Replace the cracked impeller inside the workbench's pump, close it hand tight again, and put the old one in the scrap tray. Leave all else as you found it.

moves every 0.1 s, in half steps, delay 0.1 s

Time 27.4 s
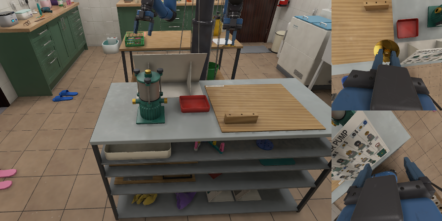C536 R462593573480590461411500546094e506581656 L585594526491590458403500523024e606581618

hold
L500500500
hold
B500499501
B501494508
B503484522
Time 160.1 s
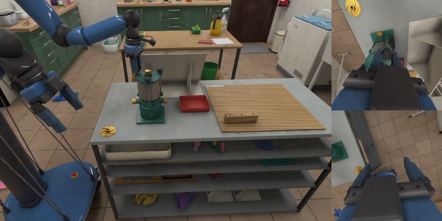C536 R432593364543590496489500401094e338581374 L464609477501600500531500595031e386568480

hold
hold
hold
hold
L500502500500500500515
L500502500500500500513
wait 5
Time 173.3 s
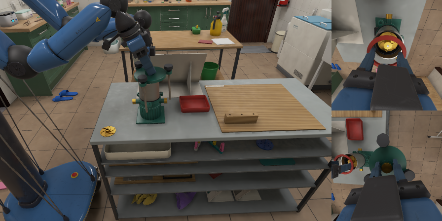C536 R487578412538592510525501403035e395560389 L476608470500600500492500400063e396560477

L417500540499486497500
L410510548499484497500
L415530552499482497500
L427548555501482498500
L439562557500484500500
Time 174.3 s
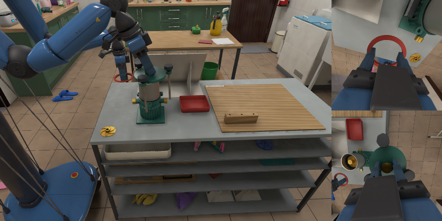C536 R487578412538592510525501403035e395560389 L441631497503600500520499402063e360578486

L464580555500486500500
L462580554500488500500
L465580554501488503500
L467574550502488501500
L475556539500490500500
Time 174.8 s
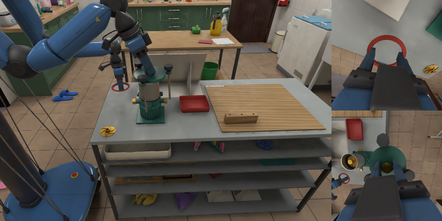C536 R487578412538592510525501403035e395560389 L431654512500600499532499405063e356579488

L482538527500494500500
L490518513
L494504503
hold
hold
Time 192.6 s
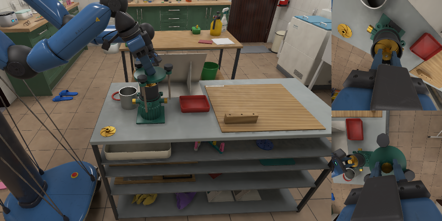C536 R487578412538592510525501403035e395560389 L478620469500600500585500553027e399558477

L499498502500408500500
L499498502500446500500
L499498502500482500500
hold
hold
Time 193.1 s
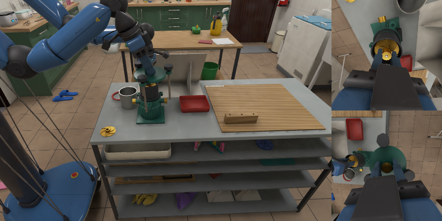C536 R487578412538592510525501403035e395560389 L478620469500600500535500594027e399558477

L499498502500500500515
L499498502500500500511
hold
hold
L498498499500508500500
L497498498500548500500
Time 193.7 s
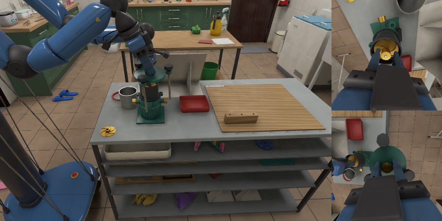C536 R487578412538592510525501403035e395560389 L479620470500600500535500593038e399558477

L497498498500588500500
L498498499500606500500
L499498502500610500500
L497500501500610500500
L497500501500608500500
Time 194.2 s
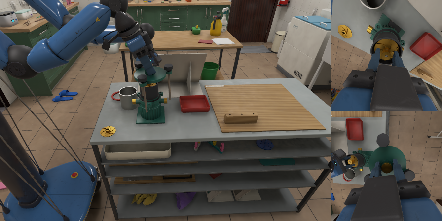C536 R487578412538592510525501403035e395560389 L479620469500600500594500533038e399557477

L498498499500608500500
L498498499500610500500
L497498501500608500500
L499498502500608500500
L499498502500610500500
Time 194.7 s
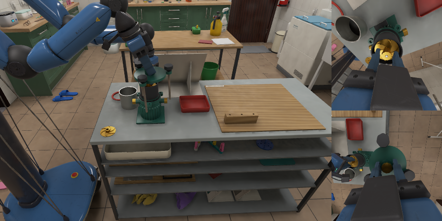C536 R487578412538592510525501403035e395560389 L478620469500600501576500435038e399558477

L498498499500610500500
L498498499500608500500
L497498501500608500500
L497498501500610500500
L498498499500610500500
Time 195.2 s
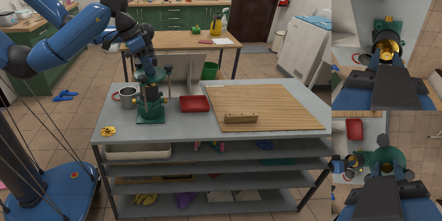C536 R487578412538592510525501403035e395560389 L479620469500600501493501400038e399558477

L500498500500608500500
L499498502500608500500
L497498501500608500500
L498500499500610500500
L498500499500610500500
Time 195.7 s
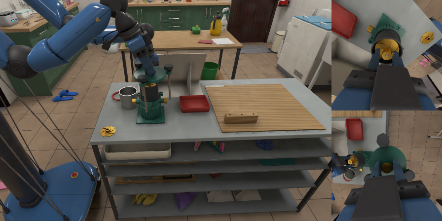C536 R487578412538592510525501403035e395560389 L479620469500600500406500466038e398558477

L498498499500610500500
L497498501500608500500
L497498501500608500500
L497498501500608500500
L498498499498608499500
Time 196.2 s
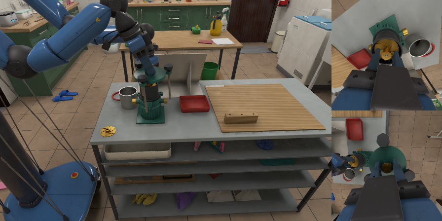C536 R487578412538592510525501403035e395560389 L479620469500600500423500564038e399558477

L498498499498598499500
L497498501500580500500
L497498501500546500500
L500498500500516500500
hold
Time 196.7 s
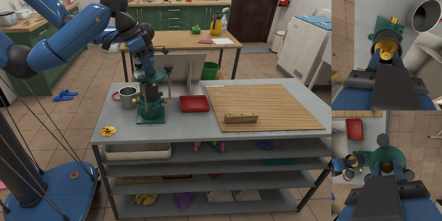C536 R487578412538592510525501403035e395560389 L478620469500600500482500598038e399558477

L498498499500500500463
hold
hold
hold
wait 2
L497498501500492500500
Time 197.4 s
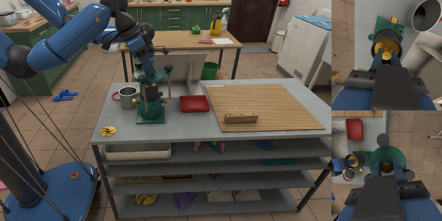C536 R487578412538592510525501403035e395560389 L479620469500600500483500598027e399557477

L497498501500454500500
L497498501500412500500
L497498501500394500500
L497498501500392500500
L499498502500392500500
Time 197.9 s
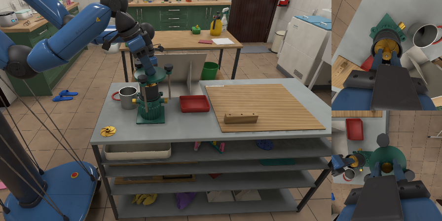C536 R487578412538592510525501403035e395560389 L479620469500600499433500574027e399558477

L499498502502390501500
L499498502502390501500
L499498502500390500500
L499498502500390500500
L499498502500392500500
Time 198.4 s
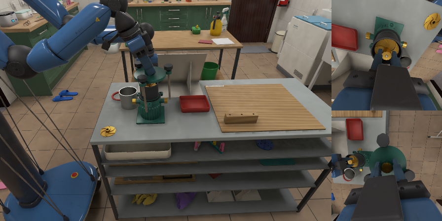C536 R487578412538592510525501403035e395560389 L478620469500600500402500479027e398558477

L499498502500392500500
L499498502502390501500
L499498502500390500500
L499498502500390500500
L499498502500390500500
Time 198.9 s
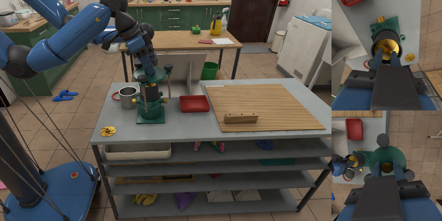C536 R487578412538592510525501403035e395560389 L478620469500600500459500409027e398558477

L499498502500392500500
L499498502500392500500
L499498502500392500500
L499498502500390500500
L499498502500390500500
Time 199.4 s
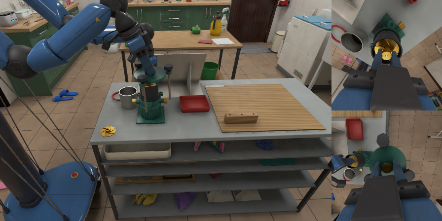C536 R487578412538592510525501403035e395560389 L478620469500600500566500425027e399558477

L499498502500390500500
L499498502500390500500
L499498502500392500500
L499498502499392502500
L499498502499390502500
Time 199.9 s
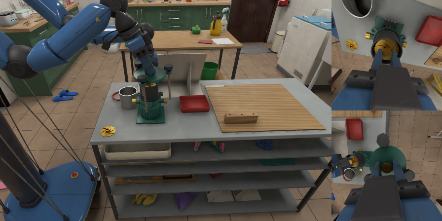C536 R487578412538592510525501403035e395560389 L479620469500600500598500520027e399558477

L499498502500392500500
L499498502500402500500
L499498502500420500500
L499498502500454500500
L497498501500484500500
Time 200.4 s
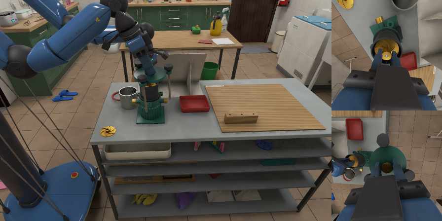C536 R487578412538592510525501403035e395560389 L479620469500600500542500591027e399558477

hold
hold
L499498502500502500514
L499498502500500500511
L499498502500500500500
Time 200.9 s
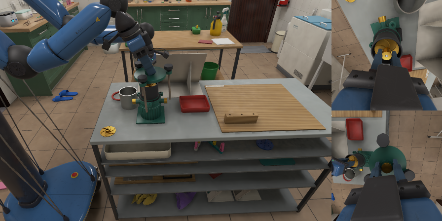C536 R487578412538592510525501403035e395560389 L479620469500600500536500593027e399558477

hold
hold
hold
L497500498500508500500
L497498498500546500500
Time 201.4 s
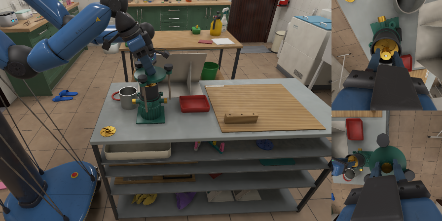C536 R487578412538592510525501403035e395560389 L479620470500600500536500593038e399558477

L497498501500588500500
L497498501500606500500
L497498501500608500500
L498498499500610500500
L500500500500610500500
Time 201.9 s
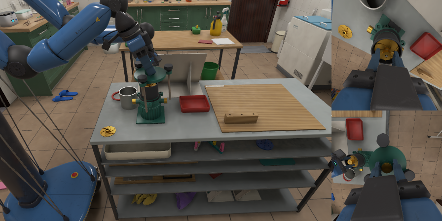C536 R487578412538592510525501403035e395560389 L478620469500600500594500533038e399558477

L500498500500608500500
L497498501500608500500
L497498501500608500500
L497498501500610500500
L498498499500610500500
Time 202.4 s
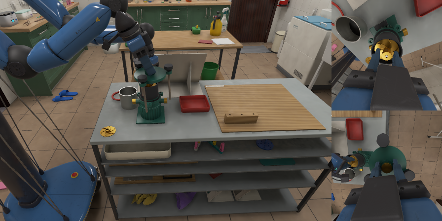C536 R487578412538592510525501403035e395560389 L479620469500600501576500435038e399558477

L498500499500608500500
L497498501500608500500
L497498501500610500500
L499498502500610500500
L500498500500608500500
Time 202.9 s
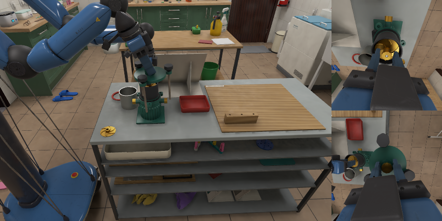C536 R487578412538592510525501403035e395560389 L478620469500600501481501402038e398558477

L498498499500608500500
L498498499500610500500
L497498501500610500500
L497498501500608500500
L497500501500608500500
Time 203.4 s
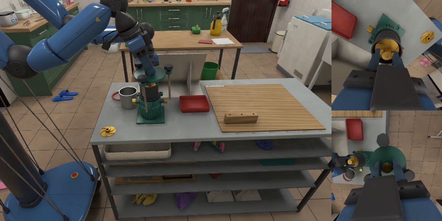C536 R487578412538592510525501403035e395560389 L479620469500600500406500467038e399558477

L498498499500608500500
L498498499500610500500
L498498499500610500500
L499498502498610499500
L499498502498606499500
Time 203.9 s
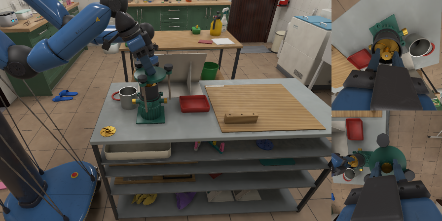C536 R487578412538592510525501403035e395560389 L479620469500600500424500565038e399558477

L497498501500596500500
L498498499500580500500
L498498499500548500500
hold
hold
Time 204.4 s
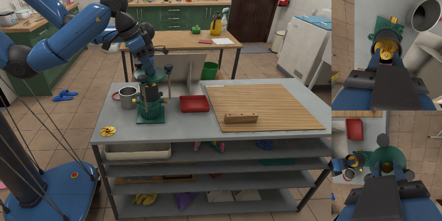C536 R487578412538592510525501403035e395560389 L479620469500600500483500599038e399557477

L497500501500500500463
hold
hold
L498498499
hold
hold
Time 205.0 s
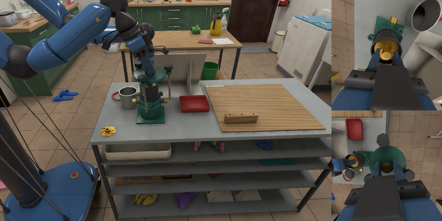C536 R487578412538592510525501403035e395560389 L478620469500600500483500599038e399557477

hold
hold
L499498502500492500500
L499498502500452500500
L499498502501412498500
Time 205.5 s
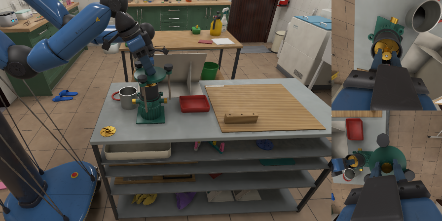C536 R487578412538592510525501403035e395560389 L479620469499600500476500597027e399557477

L499498502501396498500
L499498502500392500500
L499498502500390500500
L499498502500390500500
L499498502502390501500
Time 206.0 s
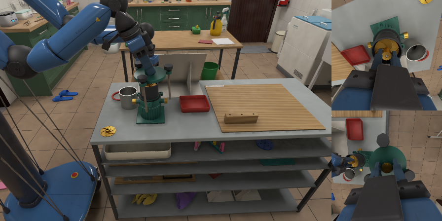C536 R487578412538592510525501403035e395560388 L479620469500600500405500531027e399558477

L499498502502390501500
L499498502500392500500
L499498502500392500500
L499498502500390500500
L499498502500390500500
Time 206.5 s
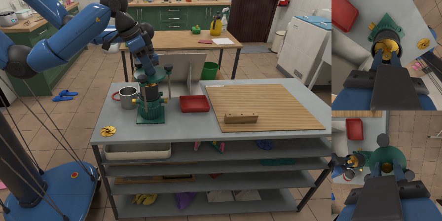C536 R487578412538592510525501403035e395560389 L479620469500600500425500434027e398558477

L499498502500392500500
L499498502500392500500
L499498502500390500500
L499498502500390500500
L499498502500390500500
